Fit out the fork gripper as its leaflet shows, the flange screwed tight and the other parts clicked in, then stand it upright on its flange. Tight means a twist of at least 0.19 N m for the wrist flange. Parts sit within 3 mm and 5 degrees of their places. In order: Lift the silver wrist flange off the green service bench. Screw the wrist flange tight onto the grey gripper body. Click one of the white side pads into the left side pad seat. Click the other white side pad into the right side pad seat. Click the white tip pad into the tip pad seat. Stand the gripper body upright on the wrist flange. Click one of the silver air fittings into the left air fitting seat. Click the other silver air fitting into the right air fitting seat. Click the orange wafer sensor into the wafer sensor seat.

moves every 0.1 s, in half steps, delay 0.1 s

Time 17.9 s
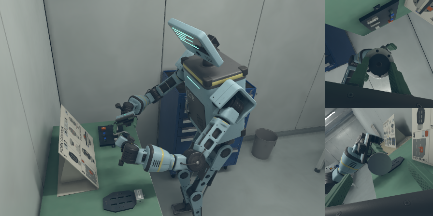C530 R461707541506500400408538495101e499714661 L462707527475528593421439497038e550708487

R506508456
R508508446498498498489
R506506448
R504502458
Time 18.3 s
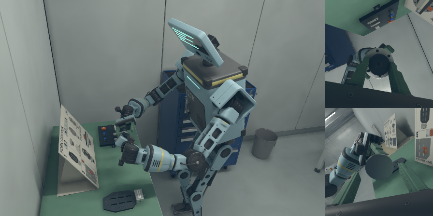C530 R462708533506499400408539494076e500715653 L462707527475528593421439497038e550708487

R503500473
R501500484
hold
R500500498
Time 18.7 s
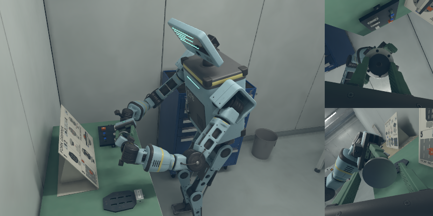C530 R463709526507499400408539493076e500715647 L462707527475528593421439497038e550708487

R500500500500500500460
R500500500500500500460
R500500500500500500460
R502500500500500500490
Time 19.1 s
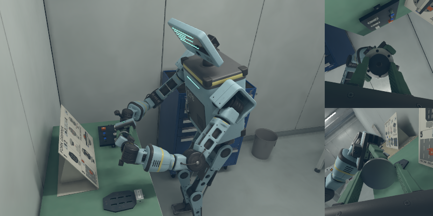C530 R462709526507499400408539493062e499715646 L462707527475528593421439497038e550708487

R502500500500500500490
R502500500500500500490
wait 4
L498500500500500500518
hold
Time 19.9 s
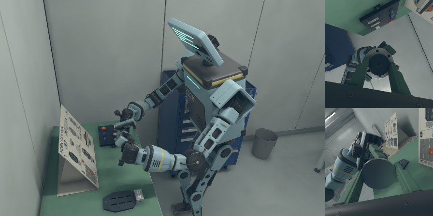C530 R463709526506499400408539494062e500715647 L462707527475528593421439497038e550708487

L500500500
hold
L503500493
L505498485498500500500
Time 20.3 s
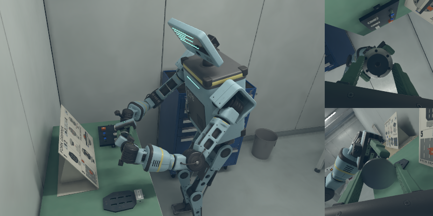C530 R463709526507499400408539493062e500715647 L462707526475528593421439497056e550708487

L510500468493500503503
L517502452483502507500
R500500500498500502500 L525512438469506510508
R500500500499500504500 L531520427458510512500
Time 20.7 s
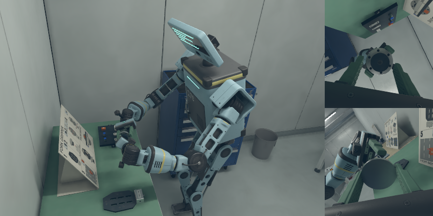C530 R463709526507499400408539493062e500715646 L464708518475536590423436504064e553705482

R500500500498500513500e496498503 L534528420448514514506
R500498500499500527500 L535534418442518517500
R500498502497500547500 L535538418440522516506
R500498500495502568500 L535536418441524511500
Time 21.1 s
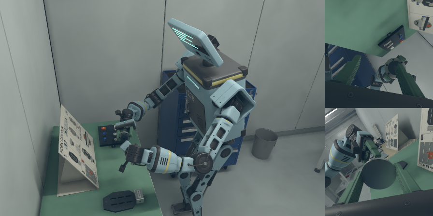C530 R463709526507499400403524493062e500715646 L471715501477565572433436537076e558699472

R500502500494502583500 L537534418441526509506e525464463
R500500500493502593500 L537534416440528507500e526466464
R500500500492502597500 L537530416442532503506
R502502500492502597500 L539532415443532499500
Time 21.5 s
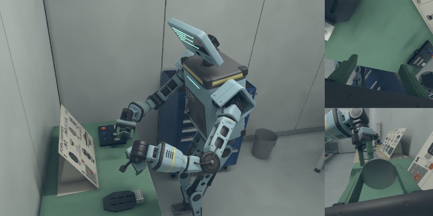C530 R462708526506499400405470494062e502717645 L478721486482587546447452570082e562693466

R500498500494502597500e509506492 L536532420448532496503
R500498500494502597500 L531536429454530495500
R500500500493500591500 L524540443462524493500
R500502500493500579500 L516540458473516495500
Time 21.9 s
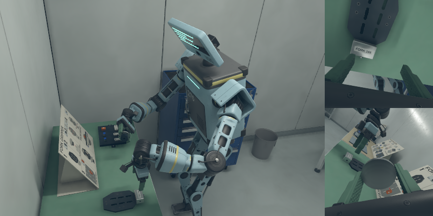C530 R463709526506499400456410498062e506719642 L486730467491599508468489594091e567689461

R500500500496500562500e502502498 L508534476483508497500
R500500500498502541500 L502526491493504497500
R500498500498502523500 L500518498
R500498500498500509500
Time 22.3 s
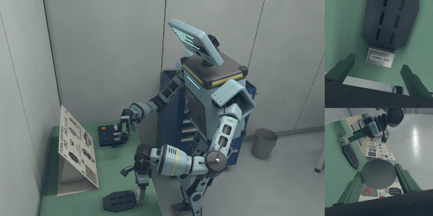C530 R463709526506499400495400501062e507720641 L487736463494600499474500596091e568690462

hold
hold
hold
L496508503500500502491
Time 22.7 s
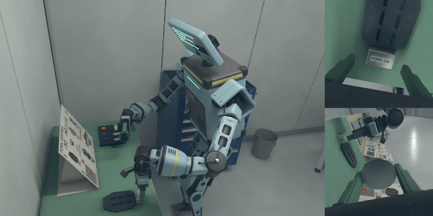C530 R463709526507498400497400502062e507720641 L487737462494600499474500596091e568690462

L495518505500500502485
L495528505
L494534503500500502500
L496534501
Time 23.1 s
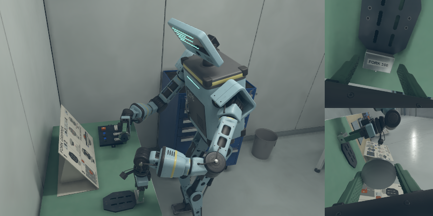C530 R463709526507498400497400502062e507720641 L486742463492600499473499596076e567692463

L498530500
L498524500
L498516500500500500497
L500508500
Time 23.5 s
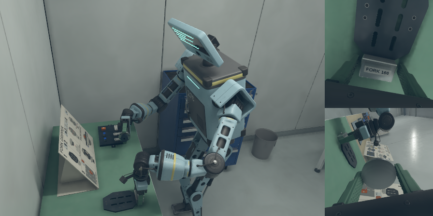C530 R463709526507498400497400502062e507720641 L485747463492600499474499596076e567694464

hold
hold
L500498500500500500460
L500498500500500500460
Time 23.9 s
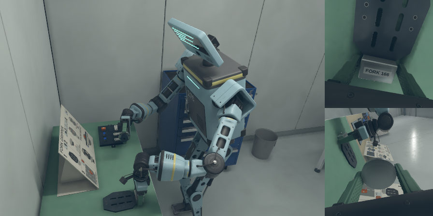C530 R463709526507498400497400502062e507720641 L485748464492600499473499596066e567694464

L500500500500500500460
L500500500500500500490
L500500500500500500490
L500500500500500500490
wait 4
L500492500
L498482502500498502500
L492468510499490504500
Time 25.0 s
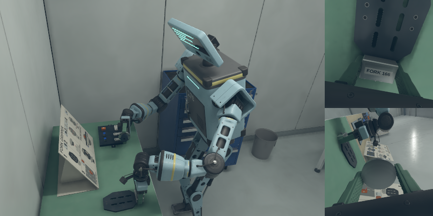C530 R463709526507498400497400502062e507720641 L486748464493600499473499596060e567694464

L485456519500482508500
L478446535500470512500
L473442548501458518500
L467446559502450520500
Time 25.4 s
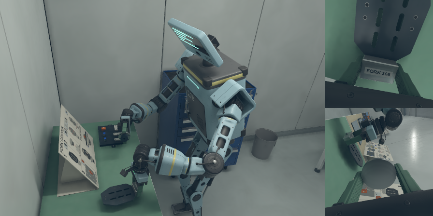C530 R463709526507498400497400502062e507720641 L482738469487599497456497590060e566693464

L463450564504446522500e483510516
L462450566507442525500e479512518
L461448564509442527500
L462450566513444524500
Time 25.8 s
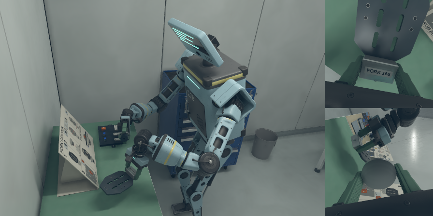C530 R463709526507498400497400502062e507720641 L475727483473596494425483564060e562696468

L462446566515446526500
L462448566515446526500
L464450566515446526500
L466454566515454524500
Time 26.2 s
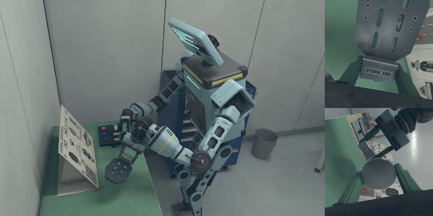C530 R463709526507498400497400502062e507720641 L467717497460591491410463525060e555700476

L473460560514464520500
L480472555509474515500
L486482545506484509500
L494492532501494506500
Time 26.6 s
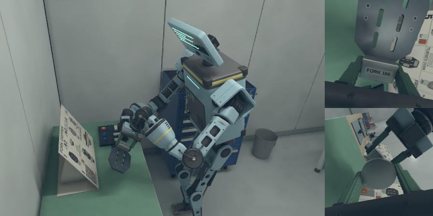C530 R463709526507498400497400502062e507720641 L461709510452587489413451497060e546704487

L498496519e494498503
L502498508498500500500
hold
hold
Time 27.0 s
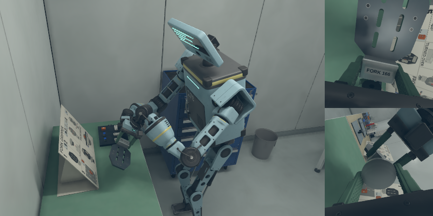C530 R463709526507498400497400502062e507720641 L461709513451586489413450496060e545703488

L500498500
hold
R501498494502502500500
R500496488
R501494482502502502500
R500494480
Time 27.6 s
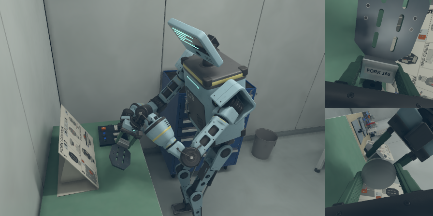C530 R463708525506499400497400501062e506720640 L461709513451586489413450496060e545703488

R501496482500502500500
R502498487
R502500491
R501498494
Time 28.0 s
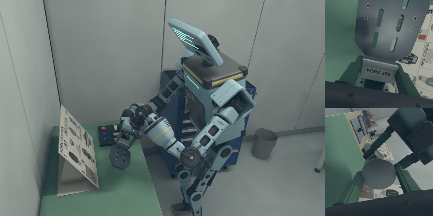C530 R462708521504500400497400500062e506719637 L461709513451586488413450496060e545703488

hold
hold
hold
R502498498502502455500
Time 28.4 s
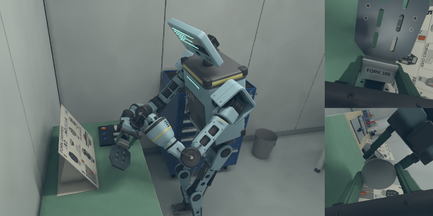C530 R462708520505500400497400500062e506718637 L461709512451586488413450496060e545703487

R502498498505502409500e491494506
R502498498506500393500
R501498496506500391500
R502500498506500391500e487492507
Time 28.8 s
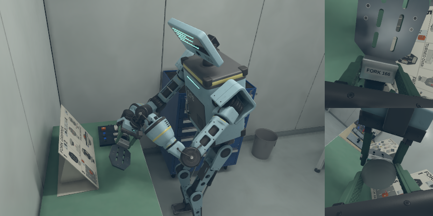C530 R462708520504500400432427497062e504717638 L461709512451586488413450496060e545703487

R502498498506500391500
R502498498505500389500
R502498498503500389500e485488509
R502498498504500391500
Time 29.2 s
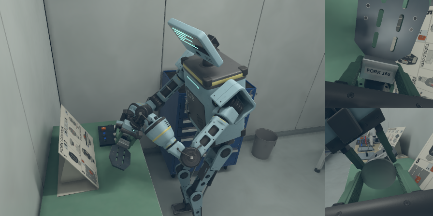C530 R463708520504500400400499496062e501715640 L461709512451586488413450496060e545703487

R500498498506500391500
R502498498505500389500
R502498498506500391500
R502498498506500391500e478480510
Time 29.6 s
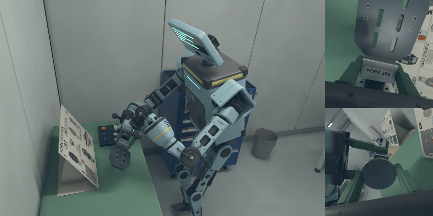C530 R463708520504500400424565497062e499714642 L461709512451586488413450496060e545703487

R502496498505500389500
R500498498505500389500
R502498498506500391500
R502496498506500391500e475474509
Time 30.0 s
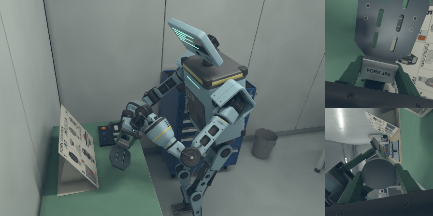C530 R463708520505500400494600500062e495710644 L461709512451586488413450496060e545703487

R502496498506500391500
R500496498506500391500
R502496498505500389500
R502496498504500391500
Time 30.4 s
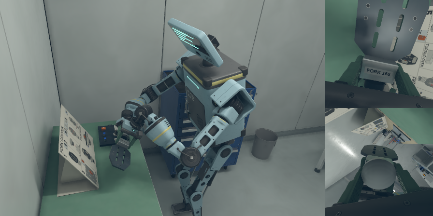C530 R463708520504500400576565504062e490704647 L461709512451586488413450496060e545703487

R502496498504500395500
R502496498505500397500e492488500
R500496498504500395500e498496498
R502498498504500395500e500500498
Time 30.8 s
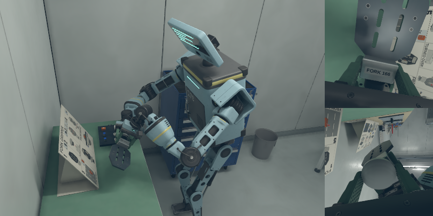C530 R463708520504500400600494504062e488701647 L461709512451586488413450496060e545703487

R502498498504500395500e500500498
R502496498504500395500e502500498
R502496498504500395500e500500498
R502498498503500422500
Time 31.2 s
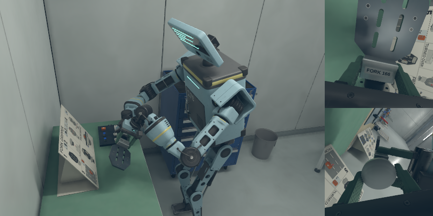C530 R463708520504500400567426502062e488701647 L461709512451586488413450496060e545703487

R502498498501500463500
hold
hold
R502496498500500498510
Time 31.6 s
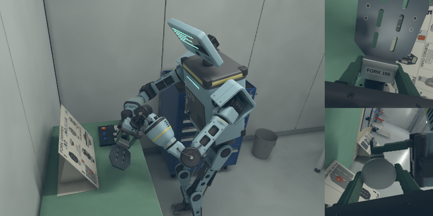C530 R463708520504501400555416502062e487701647 L461709512451586488413450496060e545703487

hold
R500500498500500500500
R498502500497500529500
R500500502496500574500
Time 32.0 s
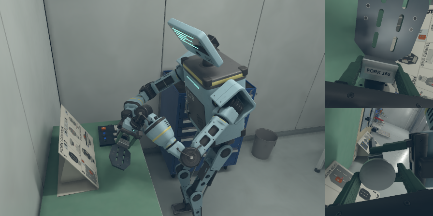C530 R462708520504500400561421503072e488701647 L461709513451586488413450496060e545703488

R502500502495500603500
R500500502495500611500
R500502500495500611500
R500500500495500611500
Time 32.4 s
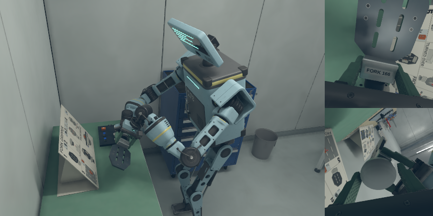C530 R463708520504500400599488504072e492707645 L461709513451586488413450496060e545704488

R502500502495500611500e519520492
R502500502495500611500
R500500500494500609500
R500500500495500611500
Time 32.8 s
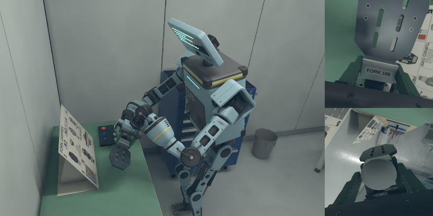C530 R463708520504500400582557503072e495710644 L461709513451586488413450496060e545703488

R502500500495500611500e518516488
R500500500495500611500
R500500500495498611500
R500502500495498611500e514512489
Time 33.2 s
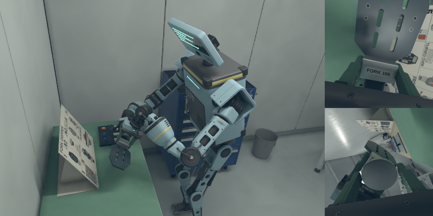C530 R463708520504500400503600500072e501715641 L461709513451586488413450496060e545703488

R500498500495500611500
R502500502495500611500
R502498502493500611500
R502500500495500611500e509504492
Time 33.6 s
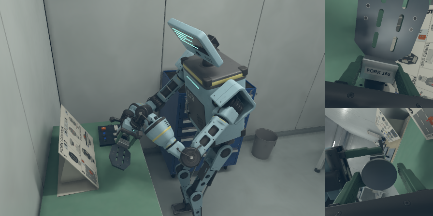C530 R463708520504500400428569497072e504717638 L461709513451586488413450496060e545703488

R500500500495500611500
R498500500495500611500
R500502500495500611500
R502498500495500611500
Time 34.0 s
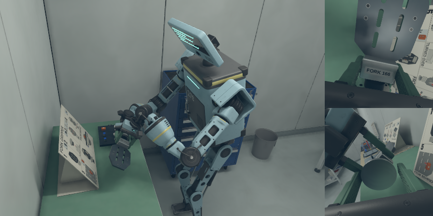C530 R463708520504500400400504496072e505718637 L461709513451586488413450496060e545703488

R502498500495500593500e502502500
R500500500498500562500
R498500502498500533500
R500500502498500513500
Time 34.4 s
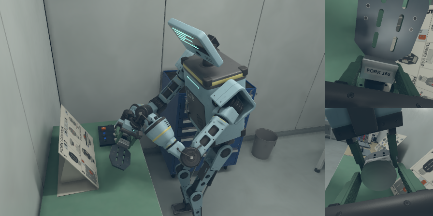C530 R462708520504500400416446497072e506719636 L461709513451586488413450496060e545703488

hold
R502500500500500500460
R500500500500500500460
R500498500500500500460
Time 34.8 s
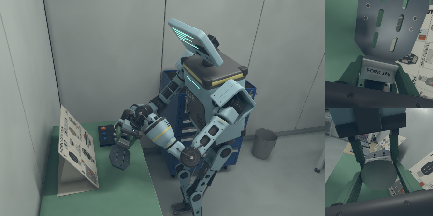C530 R463708520504500400417445497062e506719636 L461709513451586488413450496060e545703488

R500498500500500500490
R502498500500500500490
R502500500500500500490
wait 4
R500500500503500455500
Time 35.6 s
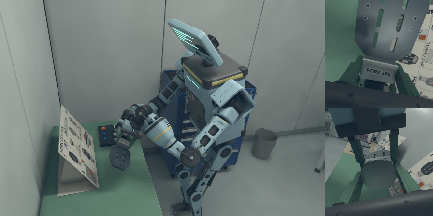C530 R463708520504500400417445497062e506719636 L461709513451586489413450496060e545703488

R500500500505500407500
R500498502506500391500
R500498502505500389500e489494508
R500498500505500389500
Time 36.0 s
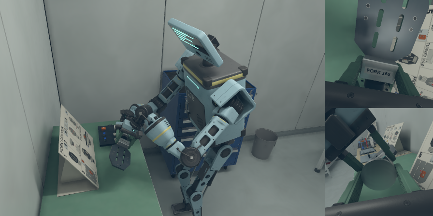C530 R463708520504500400400505496062e506718637 L461709513451586489413450496060e545703488

R500500500505500389500
R502500500505500389500e487492509
R502500500505500389500
R500498502505500389500
